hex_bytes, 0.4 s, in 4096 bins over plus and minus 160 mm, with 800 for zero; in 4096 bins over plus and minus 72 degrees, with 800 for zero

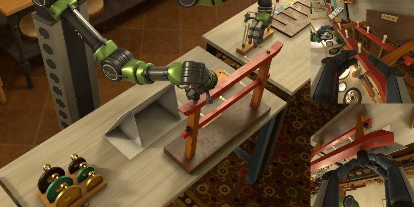R 166 1158 1158, -14 90 40, -94 0 -33, 21, tips 0 -19 145, 12 21 147, -12 17 146. L 443 1190 1504, -36 51 -78, 46 83 32, 24, tips 0 21 145, 12 -20 146, -12 -20 146. Base. Camera 1587, 1 72 69, 100 -1 0

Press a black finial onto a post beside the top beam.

8217E984A7B9805821F7C8008BA7988007667AD80076A7B6800800800800800800CF4800800800800800800800800800800800800
